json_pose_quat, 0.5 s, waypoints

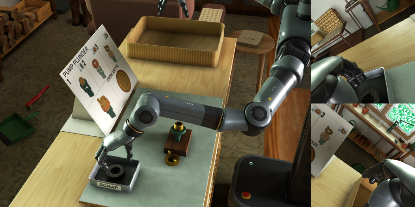R 583 -45 289, 0 0 -100, 100 0 0, 96, tips 17 -13 122, 29 106 123, 6 107 125, -18 107 121. L 579 669 74, -1 0 -100, -90 -44 1, 64, tips 16 -7 124, 27 -88 125, 6 -87 125, -16 -82 121. Base. Camera 172 1510 966, 25 -77 -59, -95 -30 -1
{"right": {"position": [0.583, -0.045, 0.289], "rotation": [0.001, -0.707, -0.707, 0.000], "gripper": 0.096, "thumb": [0.017, -0.013, 0.122], "index": [0.029, 0.106, 0.123], "middle": [0.006, 0.107, 0.125], "ring": [-0.018, 0.107, 0.121]}, "left": {"position": [0.579, 0.669, 0.074], "rotation": [0.002, 0.848, -0.531, -0.002], "gripper": 0.064, "thumb": [0.016, -0.007, 0.124], "index": [0.027, -0.088, 0.125], "middle": [0.006, -0.087, 0.125], "ring": [-0.016, -0.082, 0.121]}, "base": [0.000, 0.000, 0.000]}

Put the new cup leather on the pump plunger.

{"left": {"position": [0.595, 0.474, 0.084], "rotation": [0.003, 0.848, -0.530, -0.003], "thumb": [0.016, -0.006, 0.124], "index": [0.027, -0.087, 0.125], "ring": [-0.016, -0.087, 0.121]}}
